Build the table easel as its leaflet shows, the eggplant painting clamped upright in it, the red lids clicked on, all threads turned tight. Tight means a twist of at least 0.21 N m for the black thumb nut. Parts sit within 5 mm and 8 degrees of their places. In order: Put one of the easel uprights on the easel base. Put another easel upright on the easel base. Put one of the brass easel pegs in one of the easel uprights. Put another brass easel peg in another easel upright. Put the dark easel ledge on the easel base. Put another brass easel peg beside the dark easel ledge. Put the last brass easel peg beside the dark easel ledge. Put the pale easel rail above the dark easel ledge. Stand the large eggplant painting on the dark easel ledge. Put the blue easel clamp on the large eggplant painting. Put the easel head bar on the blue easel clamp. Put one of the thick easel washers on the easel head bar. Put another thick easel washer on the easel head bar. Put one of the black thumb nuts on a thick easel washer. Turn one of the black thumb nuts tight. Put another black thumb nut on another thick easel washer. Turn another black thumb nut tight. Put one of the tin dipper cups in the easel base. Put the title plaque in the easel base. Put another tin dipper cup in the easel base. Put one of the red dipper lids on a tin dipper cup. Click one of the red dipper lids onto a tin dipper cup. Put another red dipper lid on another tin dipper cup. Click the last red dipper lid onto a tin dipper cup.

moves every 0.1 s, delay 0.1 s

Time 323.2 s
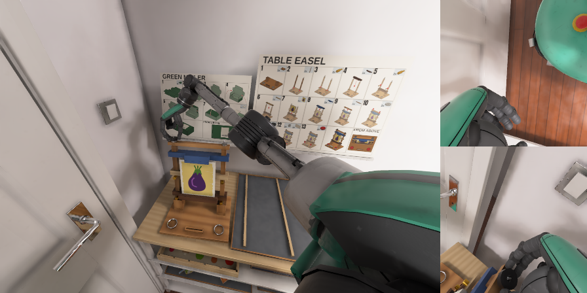C532 R452572383504598481400503496024t515527625i524566625m506563626r490541566l478539559e520542330 L428742172527571435551432446025t515473624i521433626m504434625r488432622l473430609e450611180 E464531

R500499500500506499500m500493497l501501497
R499499500500520496500t501515496i499492498m500495498r500500497
R499499500500532494500r500500497l501500498
R500499499500541493500t503515496r500500497l500500498e529513506
R500499499499547491500t504516496i498491498m500494498r500500497l500500498
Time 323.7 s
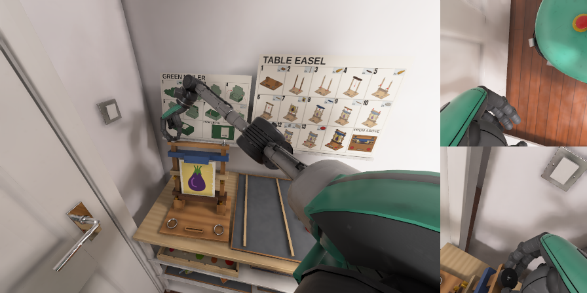C532 R451572383504598479405510530021t513529624i524566626m506563625r490541561l479540556e531549332 L428742172527571435551432446025t515473624i521433626m504434625r488432622l473430609e449611180 E464531

R500499500499550491500t504518494i498490497m500493497l500500498
R499499500499551491500t505520494i498489497m499492497r500501497l500501498
R499499500499552491500l500501498
R499498500498552490500t505521493l500501498
R499498500498551490500r500501498
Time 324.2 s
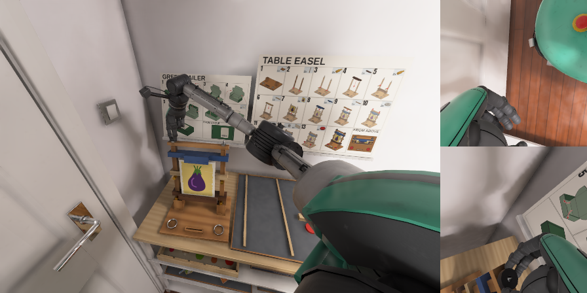C532 R452573383499597474470524592020t513529624i524565626m506562625r490541558l479541552e528547332 L428742172527571435551433446025t515473624i521433626m504434625r488432622l473430609e449611180 E464531

R499498500499551490500
R499498500499546491500
R499498500499538492500
R499498500499533493500
R500498500499527494500t507521494r499501500l500501500
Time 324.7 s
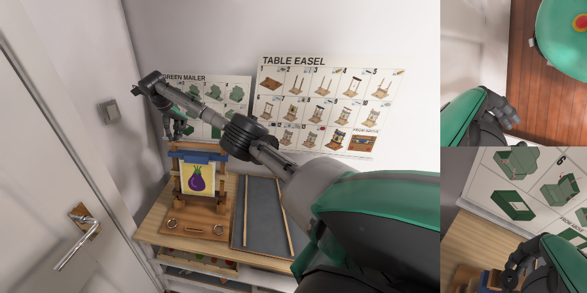C532 R451573383493597475551525582020t512529624i524565626m505562625r490542556l478541551e508539325 L428742172527571435551432446025t515473624i521433626m504434625r488432622l473430609e449611181 E464531

R500498500499515497500
hold
hold
Rt507518494i498491497m500493497
Rt503508498i499496499m500497499
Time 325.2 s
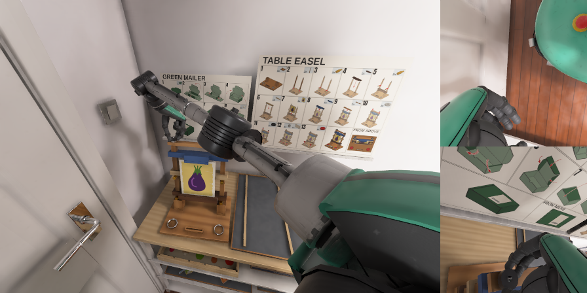C532 R451573383492597476567523571020t513529625i524565626m505562625r490543556l478542551e502536321 L428742172527571435551432446025t515473624i521433626m504434625r488432622l473430609e449611181 E464531

Rt499500500i500501500m500501500
Rt500499500
Rt500499500i500502500m500502500
Rt501499500i500502500m500502500
Rt501496500i500504500m500505500
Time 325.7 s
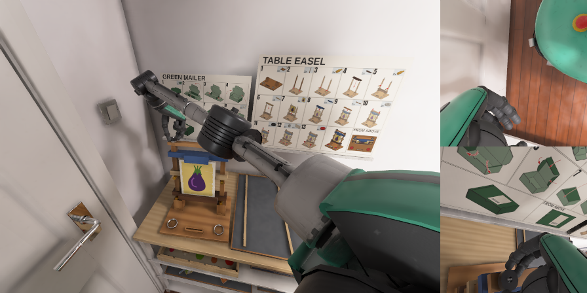C532 R451573383492597476567523571025t512526625i524567626m505565625r490543556l478542551e502535321 L428742172527571435551432446025t515473624i521433626m504434625r488432622l473430609e449611180 E464531

Rt502497500i500502500m500505500r500498504l500500503
Rm501503500r500499503l501498505
Rt501501500r500498507l501497504
R500499500500499500500t501501500l501498504
R500499500500489502500r500499505l500499504
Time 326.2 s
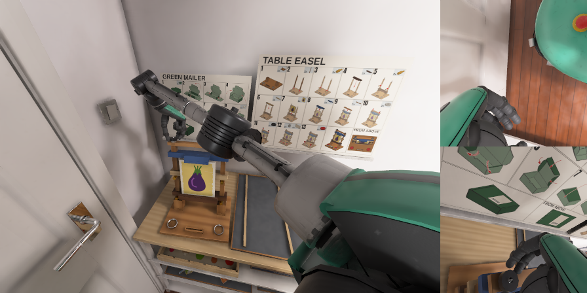C532 R451573383492597476567523571032t514523625i524570626m506569625r490540562l479539556e502535321 L428742172527571435551432446025t515473624i521433626m504434625r488432622l473430609e449611180 E464531

R500500500500477504500r500500502l500500502e534515520
R501501500501471506500r500500502l500500502
R501501500501465507500
R500500500500457508500
R499500500500451509500
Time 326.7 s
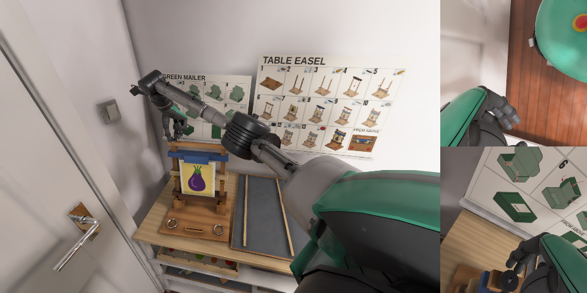C532 R451573382496597474522526594031t515524625i524570626m506569625r490540566l478539560e521544330 L428742172527571435551432446025t515473624i521433626m504434625r488432622l473430609e449611180 E464531

R499500500501449510500
R500500500501449511500
R500500501500449511500
R500500501500449510500
R499500500501449510500
